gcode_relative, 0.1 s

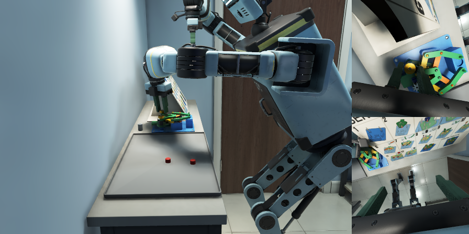R 398 -169 1146, 0 0 -100, 0 -100 0, 110. L 534 9 889, -11 -13 -99, -82 57 1, 31. Base. Camera 406 1185 1181, 6 -96 -27, -100 -5 -3

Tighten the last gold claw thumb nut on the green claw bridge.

T2 G91 G1 X-0.1 Y0.0 Z0.0 A0.0 B0.0 C2.8 S12.9
